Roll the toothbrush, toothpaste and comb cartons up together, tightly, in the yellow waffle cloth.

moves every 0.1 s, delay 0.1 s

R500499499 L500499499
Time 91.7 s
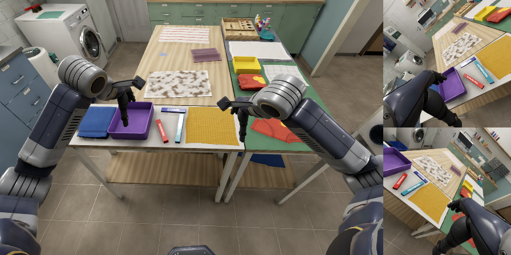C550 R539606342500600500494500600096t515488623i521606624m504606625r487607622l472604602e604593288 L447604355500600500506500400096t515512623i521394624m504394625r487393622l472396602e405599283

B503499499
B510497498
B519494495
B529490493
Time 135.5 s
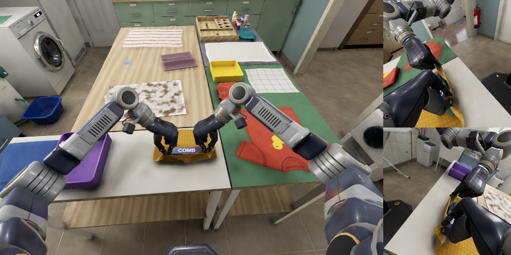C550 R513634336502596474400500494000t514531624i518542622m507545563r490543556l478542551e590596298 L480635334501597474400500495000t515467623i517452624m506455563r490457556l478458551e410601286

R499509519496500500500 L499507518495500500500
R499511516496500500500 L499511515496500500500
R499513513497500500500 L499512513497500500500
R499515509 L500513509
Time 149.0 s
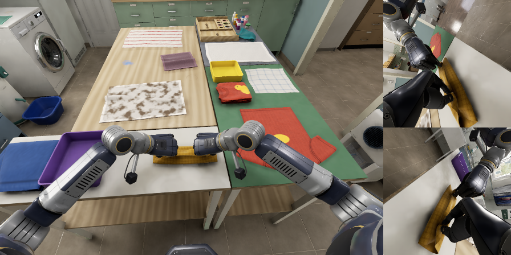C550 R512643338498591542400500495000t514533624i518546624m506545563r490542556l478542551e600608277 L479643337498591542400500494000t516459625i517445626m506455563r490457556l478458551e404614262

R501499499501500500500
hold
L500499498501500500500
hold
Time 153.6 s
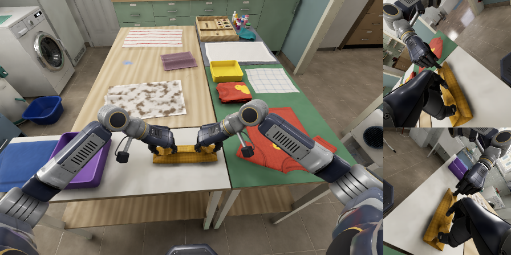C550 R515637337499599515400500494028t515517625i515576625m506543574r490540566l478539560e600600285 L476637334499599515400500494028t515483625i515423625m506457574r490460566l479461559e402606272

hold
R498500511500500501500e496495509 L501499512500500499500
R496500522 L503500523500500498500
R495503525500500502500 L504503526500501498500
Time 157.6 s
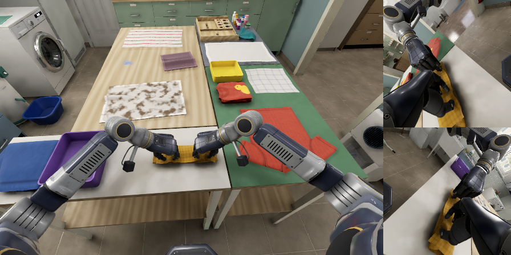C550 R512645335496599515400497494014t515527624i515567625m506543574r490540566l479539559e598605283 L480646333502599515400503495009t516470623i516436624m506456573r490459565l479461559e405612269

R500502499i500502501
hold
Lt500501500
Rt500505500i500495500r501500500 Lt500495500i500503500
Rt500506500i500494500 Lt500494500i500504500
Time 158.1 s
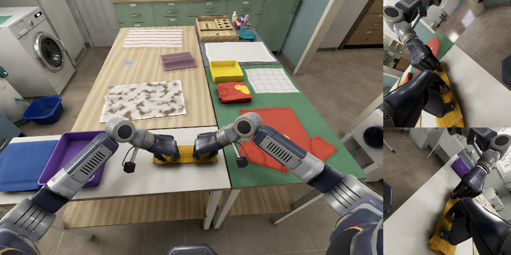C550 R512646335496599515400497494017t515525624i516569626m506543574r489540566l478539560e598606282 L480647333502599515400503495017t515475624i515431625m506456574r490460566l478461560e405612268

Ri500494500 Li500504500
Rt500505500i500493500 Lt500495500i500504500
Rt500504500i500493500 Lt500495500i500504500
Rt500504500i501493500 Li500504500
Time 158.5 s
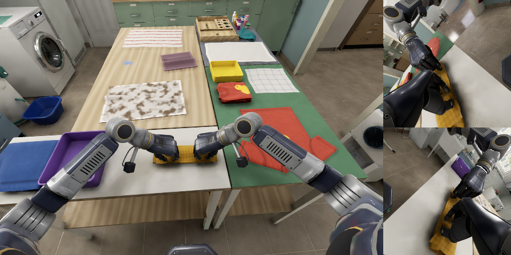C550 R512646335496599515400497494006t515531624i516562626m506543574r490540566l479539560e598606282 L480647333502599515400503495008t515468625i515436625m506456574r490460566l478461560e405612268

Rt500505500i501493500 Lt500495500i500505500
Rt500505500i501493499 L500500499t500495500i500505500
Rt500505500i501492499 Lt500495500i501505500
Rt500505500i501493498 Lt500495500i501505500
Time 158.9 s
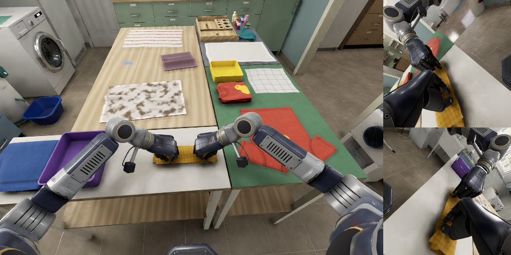C550 R512646335496599515400497494000t515536625i516554626m506543574r490540566l479539560e598606282 L480647333502599515400503495000t515463625i516441626m506456574r490460566l478461560e405612268

Rt500506500 Lt500495500i501505500
Rt500507499 Lt500494500i500505500
Rt500509498i501494498l500500499 Lt500494500i500505500
Rt501519493i503483493m500500498r500500498l500500498 Li501506499
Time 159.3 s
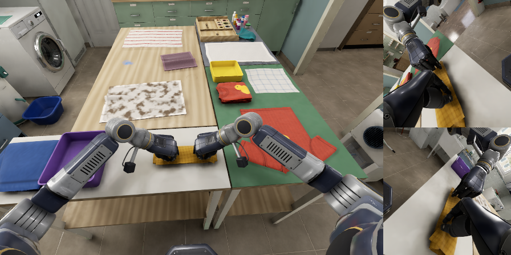C550 R512646335496599515400497494000t515538626i517553626m506543574r490540566l479539560e598606282 L480647333502599515400503495000t515458625i516445626m506456574r490460566l478461560e405612268

Rt503528487i505473487m500500497r500500497l501500497 Lt500495499i501508498
Rt503531485i505469484m500500497 Lt501486495i502514495m500500499r500500499l501500499
Rm500500497r500500497l501501497 Lt502475490i504524489m500500497r500500497l501500497
Rm500500497r500500497 Lt504467485i506531484
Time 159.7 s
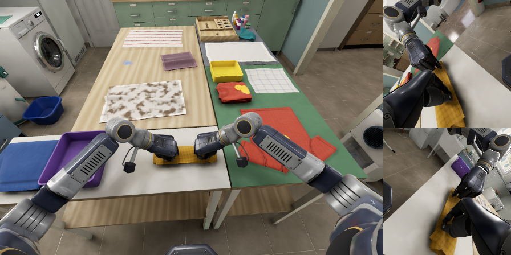C550 R512646335496599515400497494000t515539625i517552626m506543571r491540564l479539557e598606282 L480647333502599515400503495000t514457626i516448626m506456574r490460565l479461559e405612268

Rm500500497l500500498 Lm500500497r500500497
Rm500500497r499500497l500500498 Lm500500497r500500497l501500497
Rm500500497l500500498 Lm500500497
Rm500500497r500500497l500500498 Lm500500497r500500497
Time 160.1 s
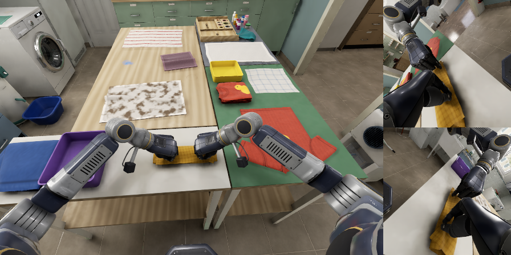C550 R512646335496599515400497494000t515538625i517552626m507544568r490540560l479540554e598606282 L480647333502599515400503495000t512456625i517449626m506456570r490460562l479461556e405612268

Rm500500497r500501497l500501498 Lm500500497r500499497l500500498
Rm500500497l500501498 Lm500500497l500500498
Rm500501498 Lm500500497r500499497l500499498
Rr500501499l500501499 Lm500500497
Rm500501499 Lm500500497r500499498l500499499
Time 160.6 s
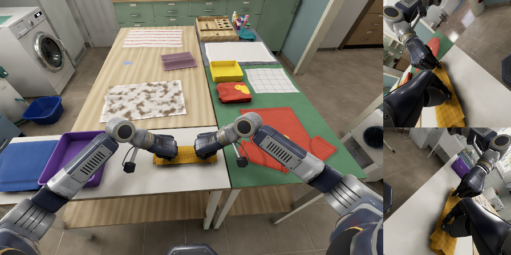C550 R512646335496599515400497494000t515538625i517552626m507544563r490541557l478541552e598606282 L480647333502599515400503495000t512456625i517449626m506456566r490459558l479460553e405612268

Rr500502499 Ll500499499
Lm500499498r499499499
Lr499499499l500499499
Lr499498499
hold
Lr500499500
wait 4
R500500501 L500499501
R500500503 L500498504
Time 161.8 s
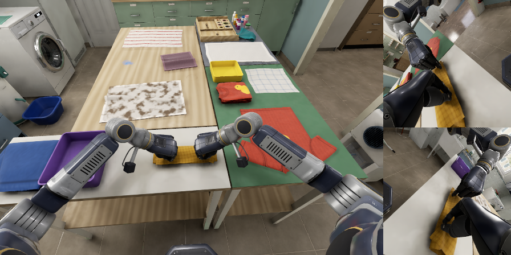C550 R512646335496599515400497494000t515538625i517552626m507545563r490543556l478542551e598606282 L480647333502599515400503495000t512456625i517449626m506454563r490457556l478458551e405612268

R500499505 L499497506
R499497506 L499496506
R499495506 L500495506e498494508
R500494505 L500495505e498493508
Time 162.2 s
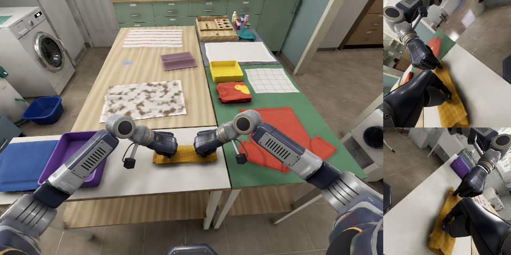C550 R512646337496599515400497494000t515538625i517552626m507545563r490543556l478542551e597606284 L479646336502599515400503495000t512456625i517449626m506454563r490457556l478458551e405611270

R500496503 L500496502
R500498500 L500498500
hold
hold
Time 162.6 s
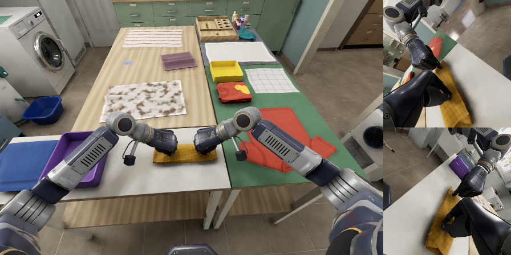C550 R512644339496599515400497494000t515538625i517552626m507545563r490543556l478542551e597605285 L479644337502599515400503495000t512456625i517449626m506454563r490457556l478458551e405609272

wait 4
L500497497500500501500t506474488i505526486m500501501l500500501
L499495496500500502500t504493497i501507497m500502503r500500503l501501503
L499496496500500502500t503512500i499489500m500502508r500504506l501502507
L499499496500500502500t503516500i498482500m500501509r500503508l500502505
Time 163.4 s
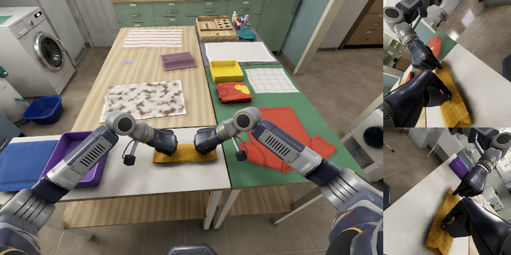C550 R512644339496599515400497494000t515538625i517552626m507545563r490543556l478542551e597605285 L479644336501599515400502495000t513457625i517448626m506455564r490457557l478459552e404609273

L499503495m500501507r500502506l500501503
L499506495t500513500m500500504r500500504l500500502
L499507497
L499507498
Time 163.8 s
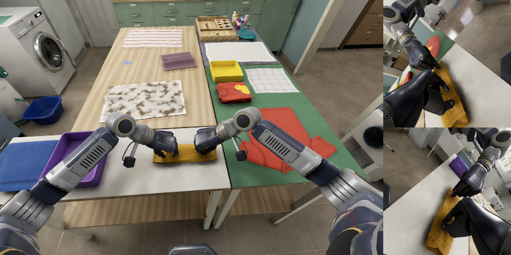C550 R512644339496599515400497494000t515538625i517552626m507545563r490543556l478542551e597605285 L479645335499599515400500495013t515472625i515431626m506457573r490460565l478461557e404609272

L500505499r500500501l501500501
hold
hold
Ll500500501
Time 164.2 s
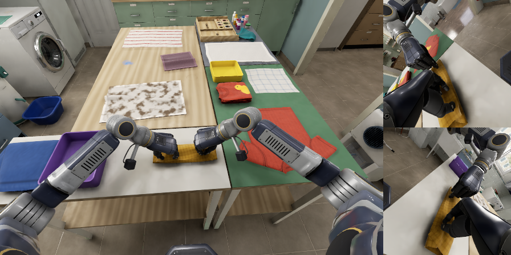C550 R512644339496599515400497494000t515538625i517552626m507545563r490543556l478542551e597605285 L478647335499599515400500495018t515476625i515431626m506457574r490460566l479461559e404610271

Lt500494500i500505500
Lt500493500i500506500
L501500499i500506500
L502500499t500494500i501507500
L502500499t500494500i501507500
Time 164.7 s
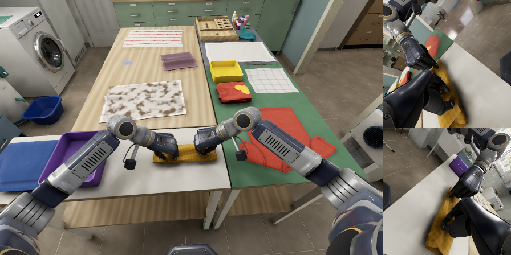C550 R512644339496599515400497494000t515538625i517552626m507545563r490543556l478542551e597605285 L479647335499599515400500495009t515470625i515435626m506457574r490460566l478461560e405610271

L502500499t500494500i501507500
L502500499t500494499i501508499
Lt500494499i501509499
L501500499t500495500i501508499
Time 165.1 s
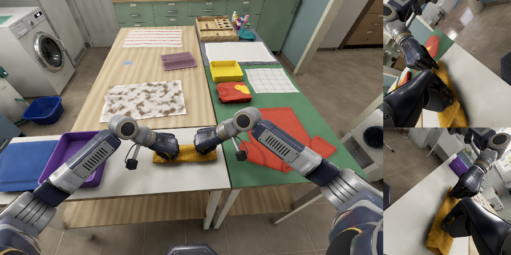C550 R512644339496599515400497494000t515538625i517552626m507545563r490543556l478542551e597605285 L480647335499599515400500495000t515463625i516442626m506457574r490460566l478461560e405610271

L502500499t500496500i501506499
L502500500t500496500i501507499
L502500500t500493499
L502500499
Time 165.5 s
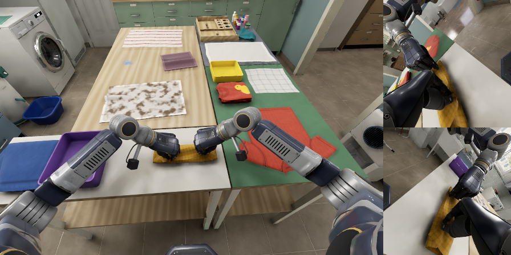C550 R512644339496599515400497494000t515538625i517552626m507545563r490543556l478542551e597605285 L480647335499599515400500495000t515461625i516446626m506457574r490460566l478461560e405610272

L502500499t500493498i501506498
L502500499t502482493i503518493m500500498r500500498l501500498
L502500499t503473487i505528487m500500497r500500497
L502500499t503469485i506531484m500500497l501500497
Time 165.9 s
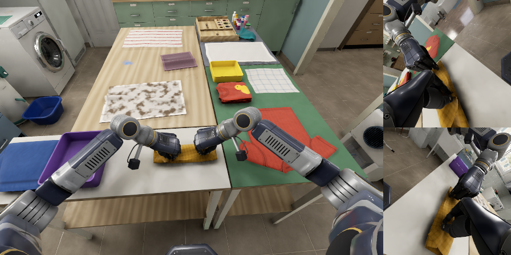C550 R512644339496599515400497494000t515538625i517552626m507545563r490543556l478542551e597605285 L481647335499599515400500495000t515460625i516446626m506457573r490460565l479461559e406610272

L502500499m500500497r500500497
L502500499m500500497r500500497l501500498
Lm500500497r500500497l500500498
Lm500500497r500500497l500500498
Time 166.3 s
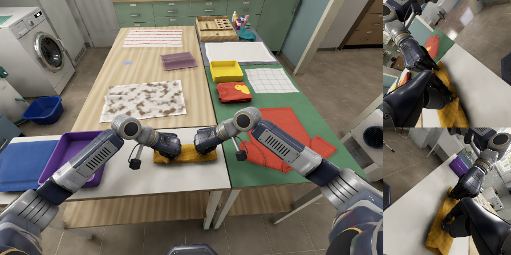C550 R512644339496599515400497494000t515538625i517552626m507545563r490543556l478542551e597605285 L482647335499599515400500495000t515460625i516447626m506457569r490460562l479461556e406610273

L500499500m500500497r500500497l500500498
L500497501m500500497l500499498
L500496503m500500497r500499497l500499498
L500495504l500499498
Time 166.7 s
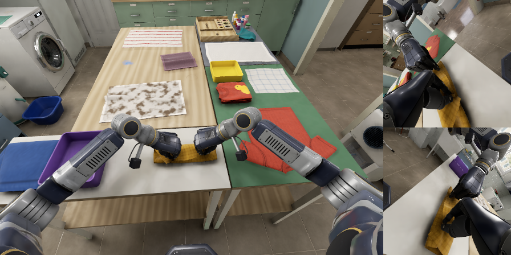C550 R512644339496599515400497494000t515538625i517552626m507545563r490543556l478542551e597605285 L482646335499599515400500495000t515460625i516447626m506457565r490460559l479460553e406610273

L500494504m500499498
L500494503r500499499l500499499
L500496502m500499499l500499499
Lr500498499
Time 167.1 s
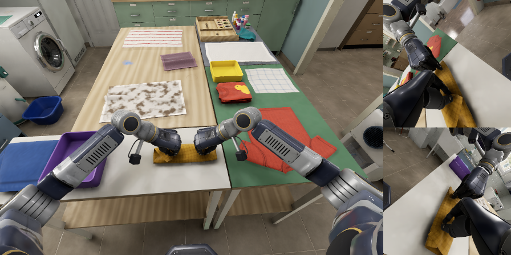C550 R512644339496599515400497494000t515538625i517552626m507545563r490543556l478542551e597605285 L482644337499599515400500495000t515460625i516447626m506456563r490459557l478459551e406609275

hold
hold
R500497503500500498500 L500498502
R499495508500501497500 L500496506r499499500
R499496513500501498500e496489515 L499497511
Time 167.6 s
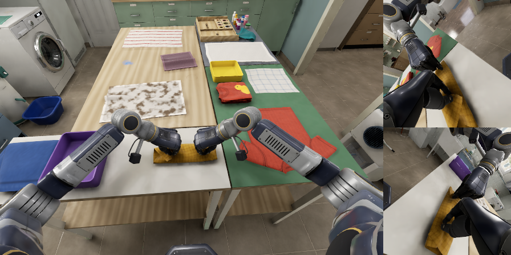C550 R512644339497599515400498494000t515538625i517552626m507545563r490543556l478542551e597604286 L482644338499599515400500495000t515460625i516447626m506455563r490458556l478458551e406608276

R499498515500500499500 L499499515
R499499515 L499499516
R499500515 L499500514
R500503512 L500502512
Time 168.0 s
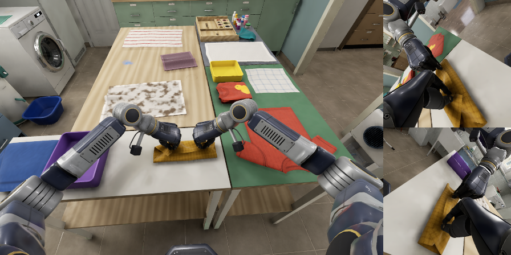C550 R512643346499599515400500494000t515538625i517552626m507545563r490543556l478542551e595600291 L482643344499599515400500495000t515460625i516447626m506455563r490457556l478458551e408606280

R500505509 L500505510
R500508506 L499509506e502498503
R500510504 L499513502
R500513502 L500517500
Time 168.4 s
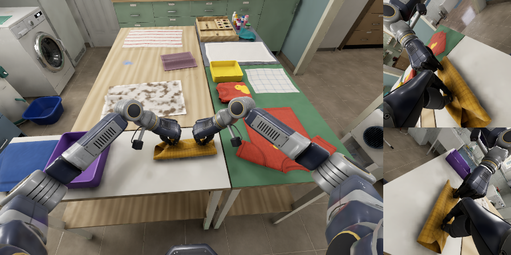C550 R511645351499599515400500494000t515538625i517552626m507545563r490543556l478542551e592600294 L481644350500599516400500495000t515460625i516447626m506455563r490457556l478458551e409604283

R499515499 L500516499
R500514500 L500511499
R501514502 L500505504t503472487i505528486
R501512507i506471485 L500501508t503469485i506530484
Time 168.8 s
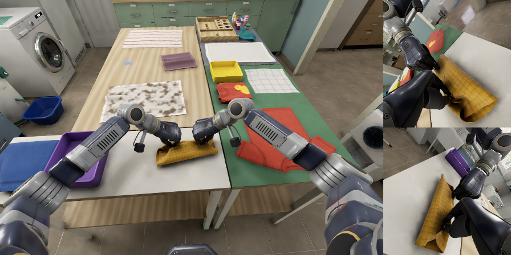C550 R511646353498599516400499495000t513539625i517552626m507545563r490543556l478542551e591601295 L481649351499599515400500495000t515460625i516447626m506455563r490457556l478458551e411606283

R501509509 L499498510
R502508506 L500497507t503469485
Lt502476490i504524490r500500499
Lt501484494i502516494
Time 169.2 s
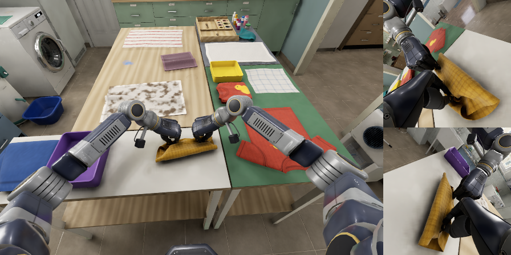C550 R511647355498599515400499494000t513539625i517552626m507545563r490543556l478542551e589600296 L481649354499599515400500495000t515460625i516447626m506455563r490457556l478458551e412604285

hold
hold
Li503516494
R502507499
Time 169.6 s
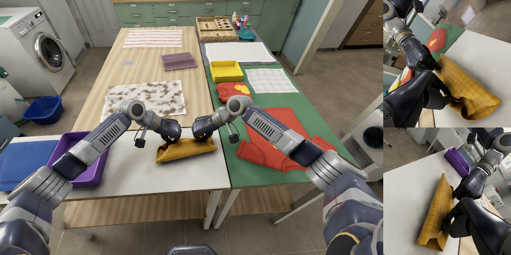C550 R511647356498599516400499494000t513539625i517552626m507545563r490543556l478542551e589600296 L481649354499599515400500495000t515461625i516447626m506455563r490457556l478458551e412604286

R502503499 L500496499t501482494
R502497499 L500490499
R502491499 L500486500t501483494
R501486500 L500484500
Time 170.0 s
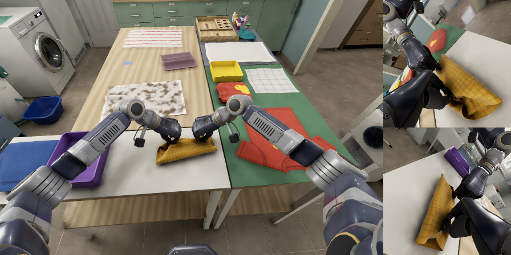C550 R511646355499599515400500494000t513539625i517552626m507545563r490543556l478542551e589600296 L481647354499599515400500495000t515461625i516447626m506455563r490457556l478458551e412604285

R500484501e502489506 L500483500
R499484501 L500484501
R500489501 L500489501
R500495500
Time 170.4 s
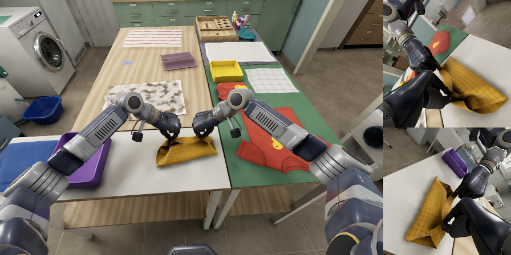C550 R511640356499599515400500494000t513539625i517552626m507545563r490543556l478542551e590596298 L481640354499599515400500495000t515461625i516447626m506455563r490457556l478458551e411601287

R500499499
L500500499
hold
hold
R498504500500493500500 L498504494500493500500
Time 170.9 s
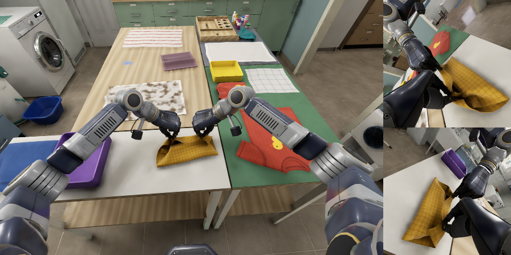C550 R511639356499599515400500494000t513539625i517552626m507545563r490543556l478542551e590596298 L481639354499599515400500495000t515461625i516447626m506455563r490457556l478458551e411601287

R496509501500487500500 L496508489500487500500e491509486
R494512502500487500500 L496510489501487500500
R494513502500491500500 L497512491501491500500
R496514501500495500500 L498514493500495500500
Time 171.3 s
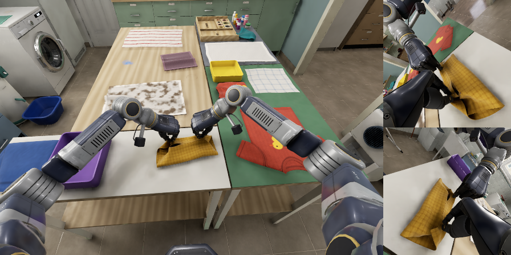C550 R510642357497599515402500480000t513539625i517552626m507545563r490543556l478542551e587596300 L480642351497599515402500481000t515461625i516447626m506455563r490457556l478458551e408604282

R499514499 L500515495
R501510497 L501511496500499500500
R501506495 L501507495
L501503495
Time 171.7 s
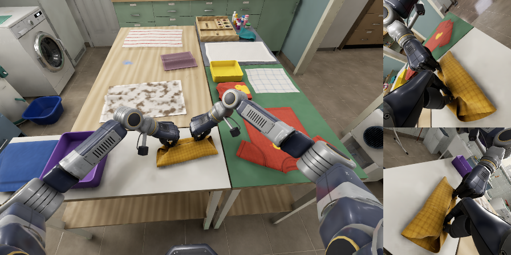C550 R509648357496599514403500476000t513539625i517552626m507545563r490543556l478542551e584598300 L479648349496599515403500476000t515461625i516447626m506455563r490457556l478458551e408607278

R500501497
R500500498 L500500499
hold
hold
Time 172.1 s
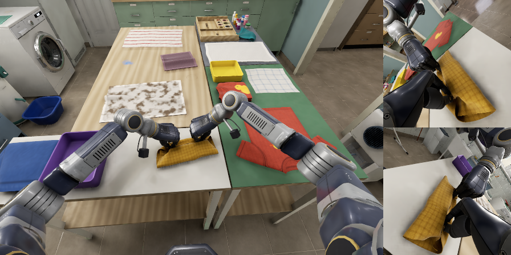C550 R509649356496599514403500476000t513539625i517552626m507545563r490543556l478542551e584598300 L480649348496599515403500476000t515461625i516447626m506455563r490457556l478458551e408608277

R499499505 L498499505
R498497510 L497497511
R497490510 L498491511
R498484506e498488508 L498485507
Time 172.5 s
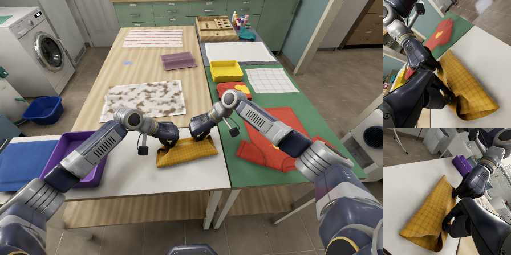C550 R508648359496599514403500476000t513539625i517552626m507545563r490543556l478542551e583597302 L479648351496599515403500476000t515461625i516447626m506455563r490457556l478458551e409607279

R499480502 L499480503
R500480501 L500479501
R500487500 L500487499
L500495499
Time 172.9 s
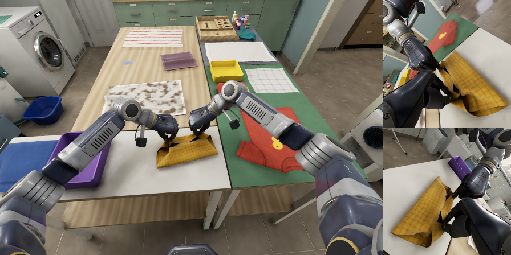C550 R508641361496599514403500476000t513539625i517552626m507545563r490543556l478542551e583593304 L478641353496599515403500476000t515461625i516447626m506455563r490457556l478458551e408604282

hold
hold
R502491493 L501491493e496495501
R503482486 L503482487
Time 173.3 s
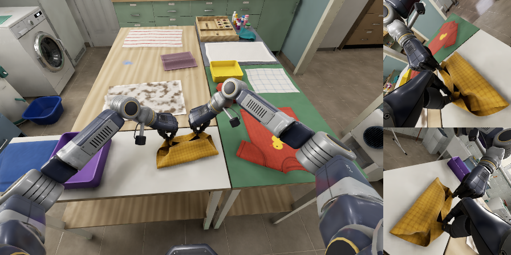C550 R507640361496599514403500476000t513539625i517552626m507545563r490543556l478542551e583593304 L478640353496599515403500476000t515461625i516447626m506455563r490457556l478458551e408603282

R504482482 L504482482
R505487479 L505488479
R506494478 L505495478
R505501479e512504490 L505501479
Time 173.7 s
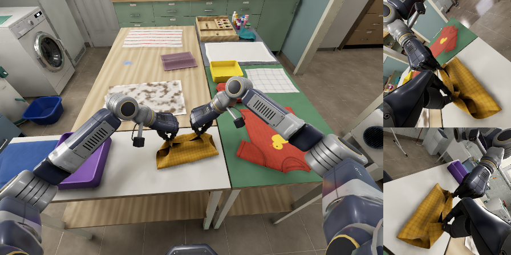C550 R509633354496599515403500476000t513539625i517552626m507545563r490543556l478542551e588593301 L480633347496599515403500476000t515461625i516447626m506455563r490457556l478458551e405602281

R504507481 L505506481
R504510483 L504510483
R503513486 L503513486
R503515489 L503515489e500507491
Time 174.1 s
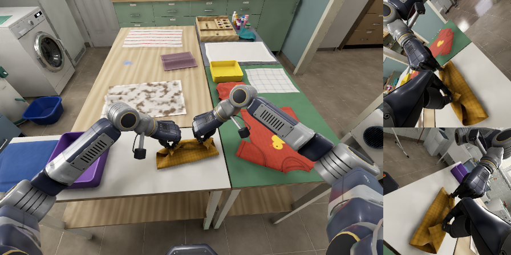C550 R511636346496599515403500476000t513539625i517552626m507545563r490543556l478542551e593596296 L482636339496599515403500475000t515461625i516447626m506455563r490457556l478458551e405606276

R502517492 L502517492
R501516495 L501516495
R500509497 L500510498
R500502499
